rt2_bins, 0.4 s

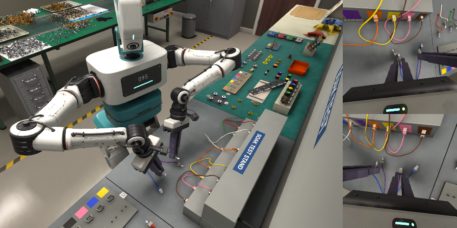R 421 -128 53, 6 31 -95, 33 -90 -28, 11. L 394 -31 57, 25 -32 -91, 19 -91 37, 14. Base. Camera 860 -454 820, -57 50 -65, 65 76 2

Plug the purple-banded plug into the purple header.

0 128 90 132 179 143 116 255 147 94 123 180 137 123 255 128 128 128
